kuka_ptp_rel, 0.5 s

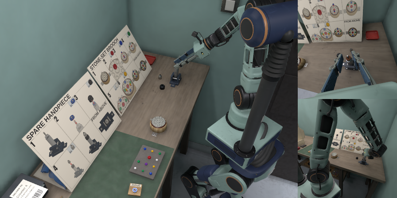R joints 32 10 2 130 68 51 53, 478 -25 977, 53 53 -66, 71 -70 0, 35. Torso joints 285. Camera -383 925 1914, 55 -47 -69, -66 -76 0

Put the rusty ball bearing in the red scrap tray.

PTP_REL {A1 0.02, A2 0.03, A3 0.01, A4 0.02, A5 0.06, A6 0.03, A7 -0.12}
GRIP(9.0)
